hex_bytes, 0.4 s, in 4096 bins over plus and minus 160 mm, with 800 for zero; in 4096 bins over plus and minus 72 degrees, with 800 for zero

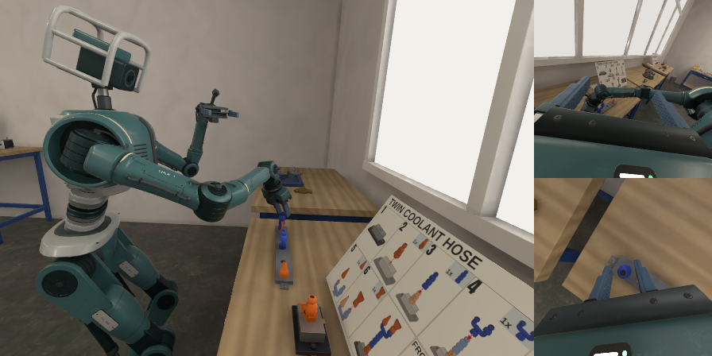R 77 368 936, 34 88 32, 68 1 -73, 39. L -177 -6 1035, 56 7 -83, -83 -4 -56, 110. Base. Camera 455, 1 24 97, 100 -3 0

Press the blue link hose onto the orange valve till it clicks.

71C8049AB800800800A60800800800800800800000800800800
